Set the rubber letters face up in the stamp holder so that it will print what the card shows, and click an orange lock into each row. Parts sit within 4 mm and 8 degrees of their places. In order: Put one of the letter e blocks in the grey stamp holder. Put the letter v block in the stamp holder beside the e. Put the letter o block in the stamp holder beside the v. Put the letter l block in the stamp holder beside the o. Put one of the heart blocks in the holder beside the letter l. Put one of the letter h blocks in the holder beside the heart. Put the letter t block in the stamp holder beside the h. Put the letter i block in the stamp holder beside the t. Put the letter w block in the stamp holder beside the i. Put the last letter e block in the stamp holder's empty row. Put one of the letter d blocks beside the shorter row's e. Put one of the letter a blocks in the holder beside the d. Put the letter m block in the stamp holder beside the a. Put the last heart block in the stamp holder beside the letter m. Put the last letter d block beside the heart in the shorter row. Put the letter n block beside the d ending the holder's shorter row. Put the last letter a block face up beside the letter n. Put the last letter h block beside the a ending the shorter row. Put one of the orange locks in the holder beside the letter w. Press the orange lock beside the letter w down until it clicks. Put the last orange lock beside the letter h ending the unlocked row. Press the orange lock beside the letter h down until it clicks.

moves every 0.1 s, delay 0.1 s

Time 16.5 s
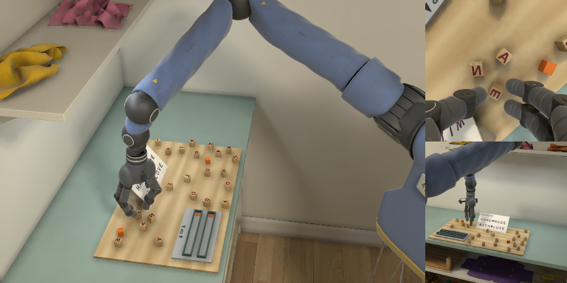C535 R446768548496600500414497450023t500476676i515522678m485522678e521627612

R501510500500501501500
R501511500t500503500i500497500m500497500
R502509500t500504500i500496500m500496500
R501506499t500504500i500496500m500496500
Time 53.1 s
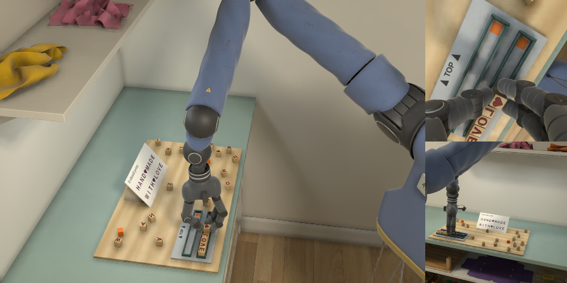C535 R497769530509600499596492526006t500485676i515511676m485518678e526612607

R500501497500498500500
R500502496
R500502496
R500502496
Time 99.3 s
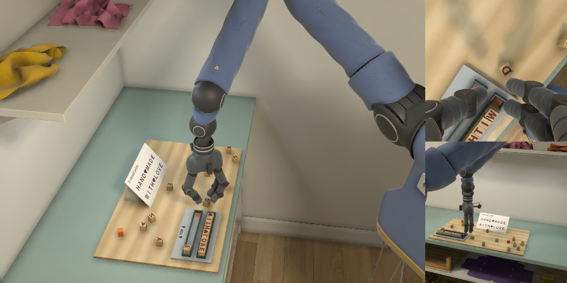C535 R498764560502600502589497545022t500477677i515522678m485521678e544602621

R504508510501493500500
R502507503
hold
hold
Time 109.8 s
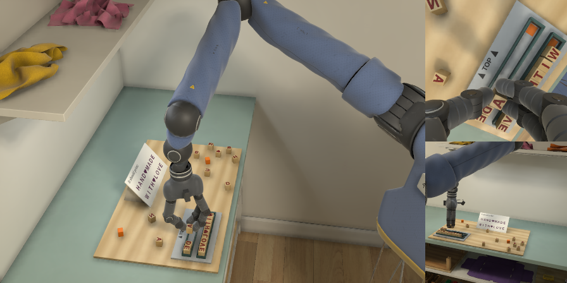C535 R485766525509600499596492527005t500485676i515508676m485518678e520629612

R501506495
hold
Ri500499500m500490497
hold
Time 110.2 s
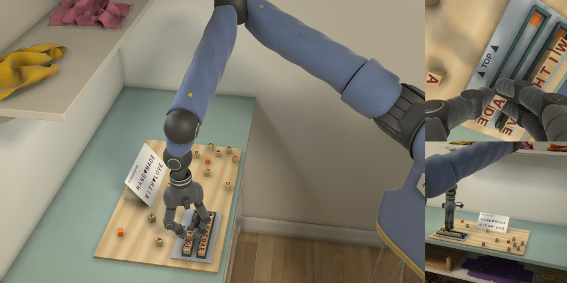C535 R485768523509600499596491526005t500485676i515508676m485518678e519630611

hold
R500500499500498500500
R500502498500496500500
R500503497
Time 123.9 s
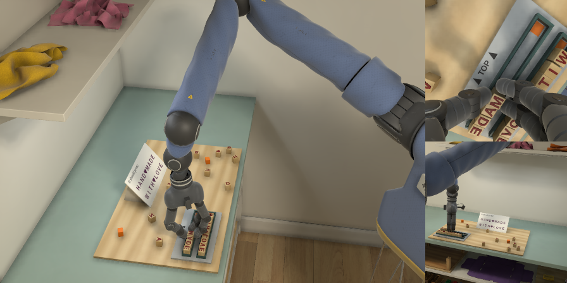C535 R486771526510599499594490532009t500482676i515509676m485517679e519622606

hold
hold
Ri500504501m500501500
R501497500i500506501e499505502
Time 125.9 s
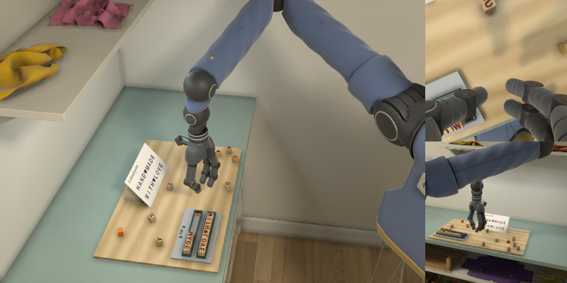C535 R495762572506600503555494583022t500477676i515521678m485522678e554630645

R509498537501485501500e522456494
R511498546500481501500e526449489
R512497553500478501500e531459496
R513497561500476501500e535472503
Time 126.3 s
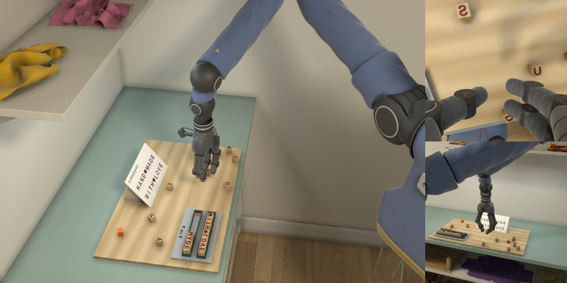C535 R498762590504600505532494595022t500477676i515521678m485521678e566610643

R513498566499474501500e535477504
R514499566499473501500
R513500560500475501500
R511505547500480500500
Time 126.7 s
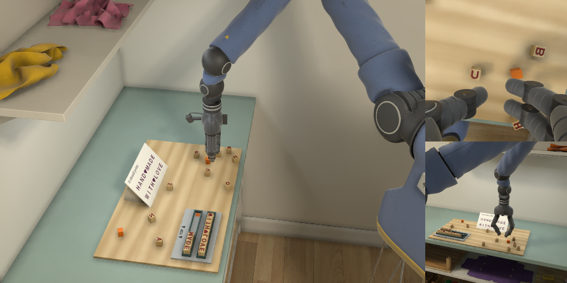C535 R504762619501600504494496600022t500477676i515521678m485521678e580600643

R507509532500486500500
R504511516501493500500
R502509505
hold
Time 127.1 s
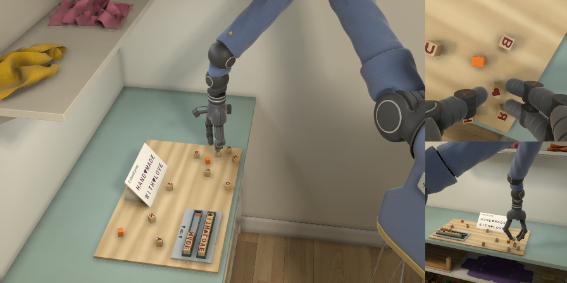C535 R506767630501600503477497597022t500477676i515521678m485521678e581601644

R502499499500500501500
hold
hold
hold
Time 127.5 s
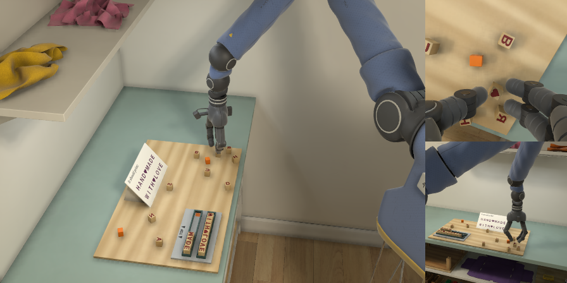C535 R506767630500600503477497597022t500477676i515521678m485521678e581601644

hold
R500499499
hold
hold
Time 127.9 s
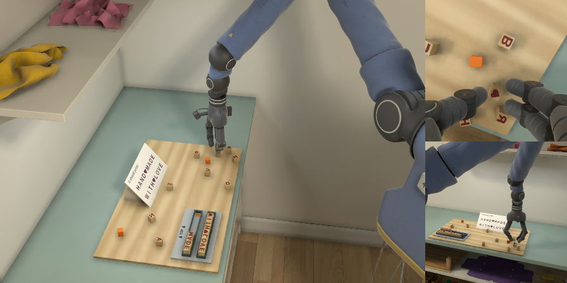C535 R506767630500600503477497597022t500477676i515521678m485521678e581601644

R501502500501503500500
R502506501501505500500
R502510500500504499500
R502511500500503500500t500503500i500496500m500495500
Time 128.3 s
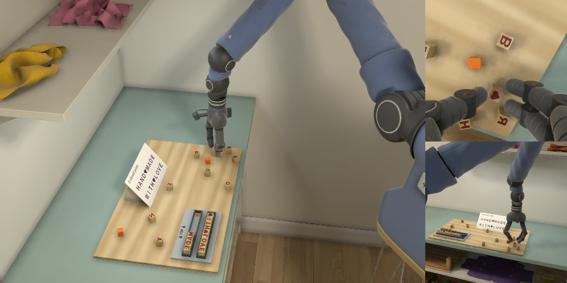C535 R506770631501600504481496598022t500477676i515521678m485521678e579603645

R502509500t500504500
R502505500i500496500m500495499
R501501499t500504500i500496500m500495499
Rt500501500i500496500m500496500
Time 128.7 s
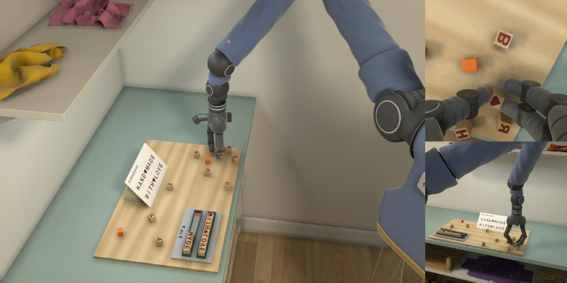C535 R506774631501600504483496598014t500481676i515517678m485517678e578606646

Ri500500499m500499500
Rt500503499i500499499m500498499
Rt500505498i500499499m500497498
Rt500505498i500498499m500496498
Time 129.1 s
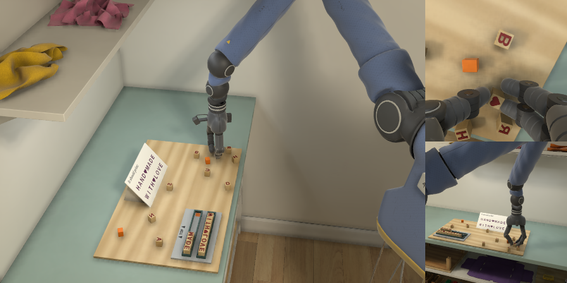C535 R506774631501600504483496598012t500482676i515515677m485516678e578606646

Ri500498500
R502498499m500495499
Rt500503499
hold
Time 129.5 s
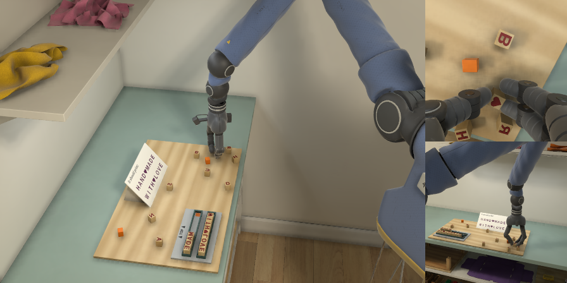C535 R506774631501600504483496598010t500483676i515513677m485516678e578605646

hold
R500491496500501500500t500506498i500497499m500493497
R499483489500504500500t500507498m500492497
R497472474500511500500i500497499
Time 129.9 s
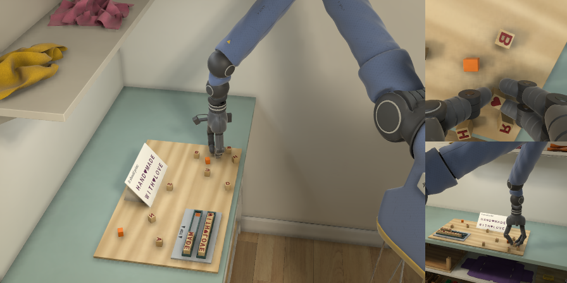C535 R506771629501600504484496599008t500483676i515512677m485516678e579604645

R493467459501518499500m500491497
R490475445501524499500
R488488437501527499500i500499500
R488497436500528499500
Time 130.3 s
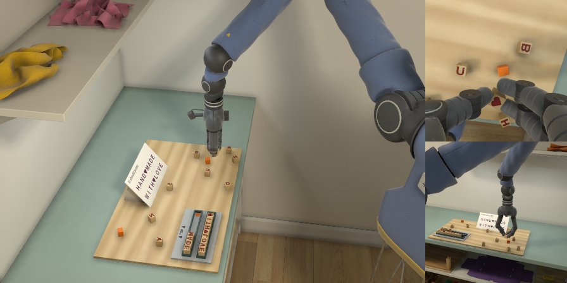C535 R502761610502600505514495599007t500484676i515510676m485516678e574605644

R488499437500527499500
R491499445500524499500
R493499454500520500500
R493498459500518500500e474526497
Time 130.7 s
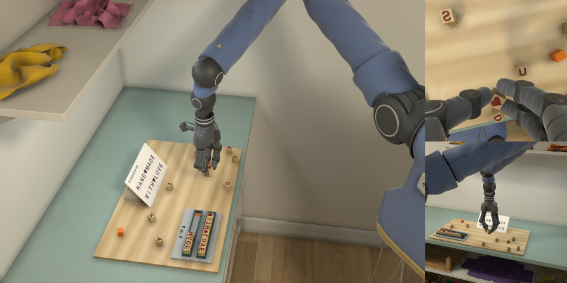C535 R497761585506600505549493587007t500484676i515509676m485516678e559616642

R493498460499518500500e474523494
R493499461499517500500e473512487
R493499461500517500500e472495477
R493499459499517499500e472490472
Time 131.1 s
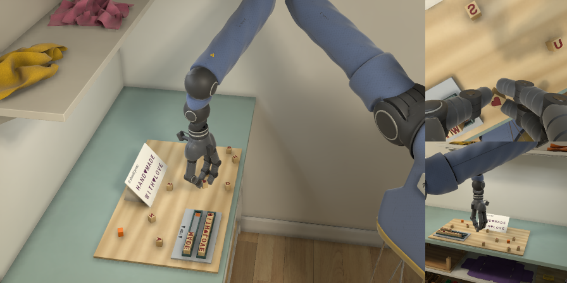C535 R494761568507600504570493571007t500484676i515509676m485516678e547619635

R492498455499519499500
R492498453499521500500
R492499452499521500500
R492499454499520500500
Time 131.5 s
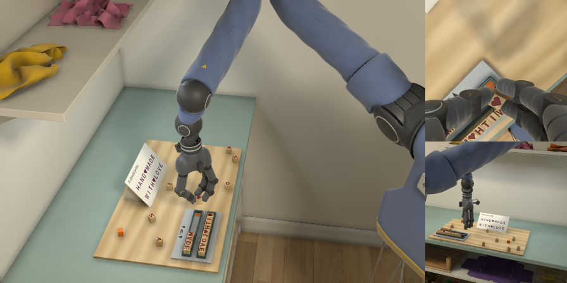C535 R490761548509600502588491547007t500484676i515509676m485516678e534615620

R493504461499516500500
R496513475499510500500
R499517487
R500514493
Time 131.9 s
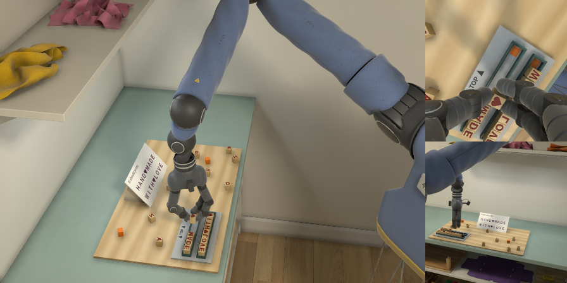C535 R487765534509600500595491528007t500484676i515509676m485516678e525616610

R500507495
hold
hold
hold
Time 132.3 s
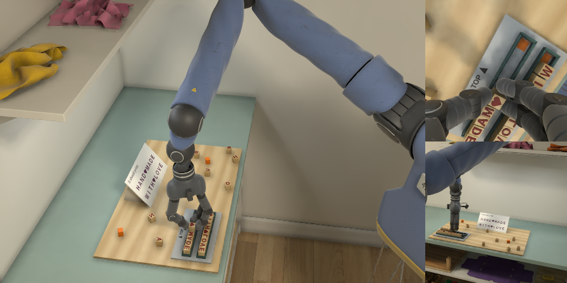C535 R487768532509600500595491528007t500484676i515509676m485516678e523617609

hold
R501499499
R501500497499498499500
R501502496
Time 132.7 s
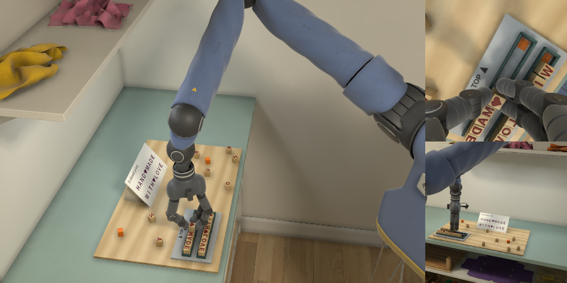C535 R487769532510600499595491530007t500484676i515509676m485516678e523617608

R500503497500499499500m500490496
R501503497
R501503497
R501501498
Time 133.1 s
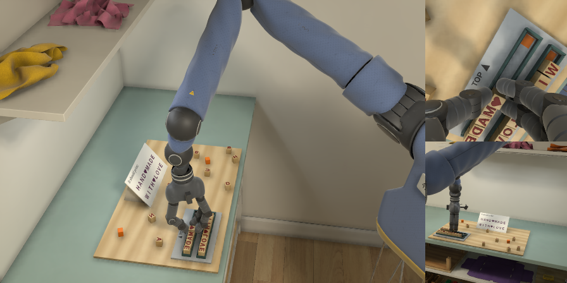C535 R486771531511599499595490531007t500484676i515509676m485516678e521618606

R501500499
hold
hold
Rt500505498m500491497
Rt500502499m500496499
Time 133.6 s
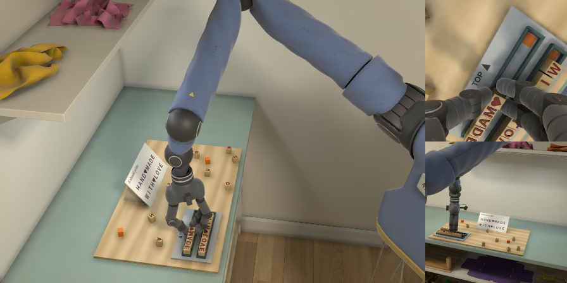C535 R486771530511599499595490531007t500484676i515509676m485516678e521618606

Rt500499500m500501500
Rt500498500i500502500m500502500
Rt500498500i500503500m500503500
Ri500503500
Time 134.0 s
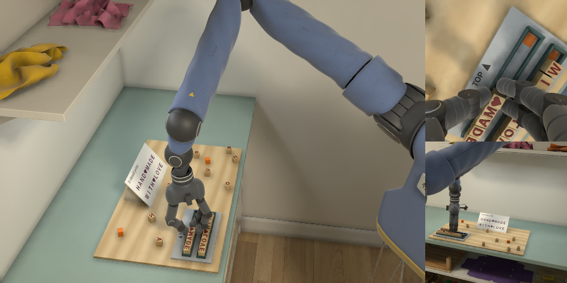C535 R486771530511599499595490531011t500481676i515511676m485519678e521618606

R501497499t500499500
R501491499
R501484500t500498500i500505501m500501500
R503480502500498500500t500497500i500507501m500502499
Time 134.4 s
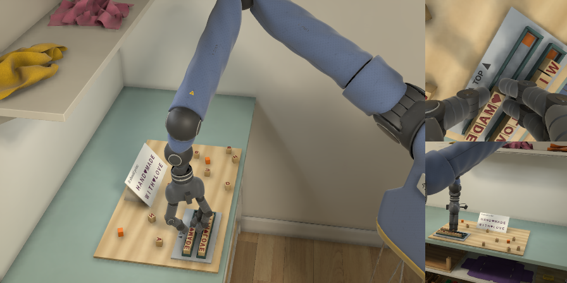C535 R486768530511599499595490531014t500480676i515514676m485520678e523616607

R504480504500495500500i500507502m500502500
R509486514500485501500t500498500i500505501e512497513
R516494528500473501500
R521499538500465501500
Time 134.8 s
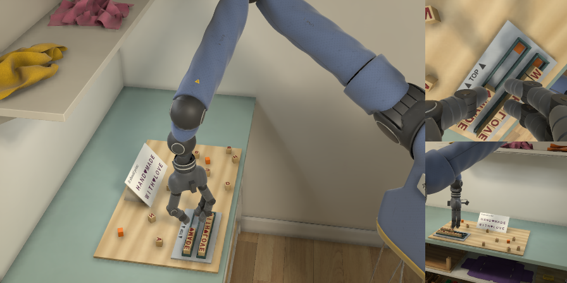C535 R490763537510600501585491551021t500477676i515521678m485522678e529614613

R523499542500461502500
R523499543500460502500
R522498540500462501500
R521498536501464501500e528499525
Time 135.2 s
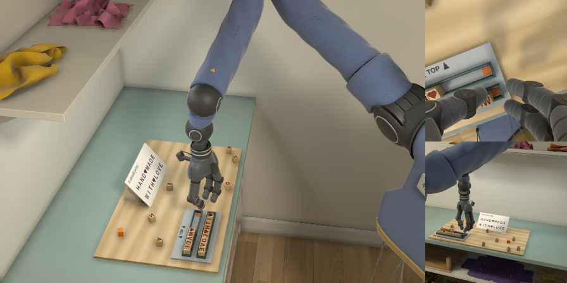C535 R499763555506600504543494590022t500477676i515521678m485522678e542614628

R520499535501465501500e527479510
R520499537500464501500e527455491
R521497539500463501500e530456491
R521498539499464501500e533475505
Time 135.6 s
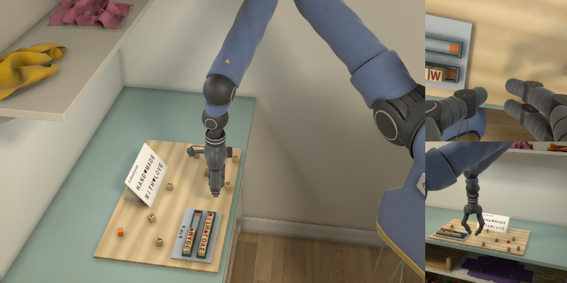C535 R507763572502600505490495599022t500477676i515521678m485522678e555600628

R520502536499467500500
R515506529499474500500
R508509516500485500500
R504509505501494500500
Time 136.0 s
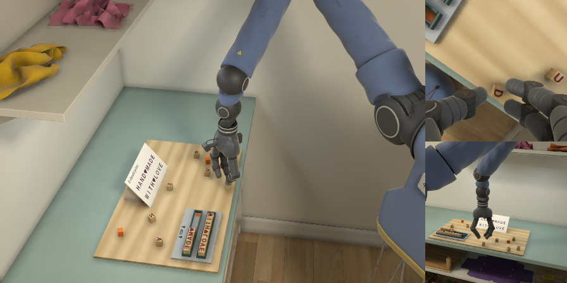C535 R514766584500600503454497589022t500477676i515521678m485522678e565597633

R502505499
hold
hold
hold
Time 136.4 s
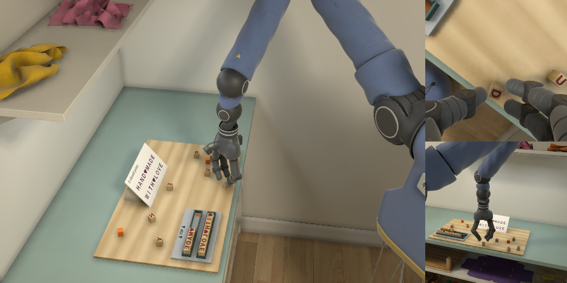C535 R514767584500600504453496588022t500477676i515521678m485522678e564598633

R501502500500498500500
R501507499500496500500
R501511499
R501511500500499500500t500503501i500497501m500495500
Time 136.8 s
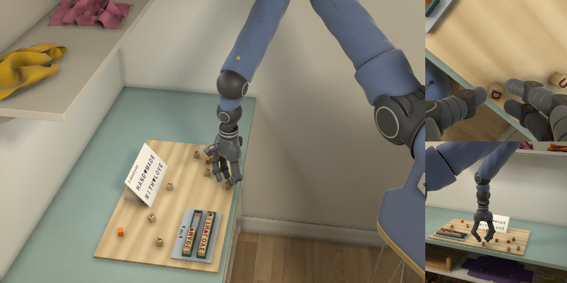C535 R514770584500600504449497586022t500477676i515521678m485522678e562601634

R501508500t500504501i500496501
R501505499t500504500i500495500m500494500
R501502499t500506500i500494500m500495500
Rt500503499i500497499m500498499
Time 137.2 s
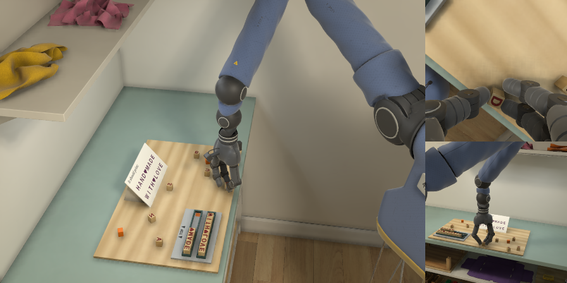C535 R514774584500600504449497586012t500482677i515516678m485516679e560604635

Rt500505498i500497498m500496498
hold
R501498499t500505498i500498499m500494498
R500491497500503500500t500506497i500497499m500493497
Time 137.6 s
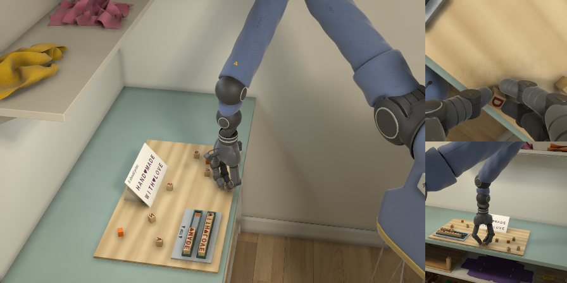C535 R514774584500600504449497586009t500483676i515513677m485517678e560604635

R497483492500508500500m500492497
R491474482501519500500t500507498i500497499m500491497e497490490
R486470472501531500500t500506498e490491486
R483478467501537500500e481499486
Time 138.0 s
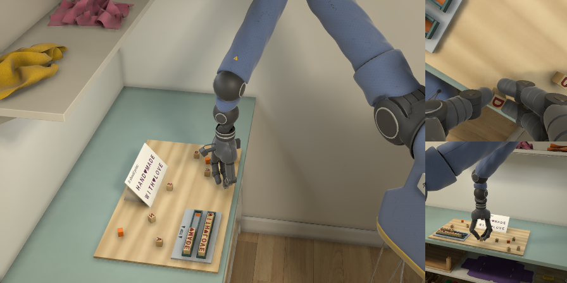C535 R510764577501600505475496597007t500484676i515510676m485517678e559599630

R482491466501539500500e472509486
R481498466501540499500
R481499465500541499500
R481498464500541500500e472521491
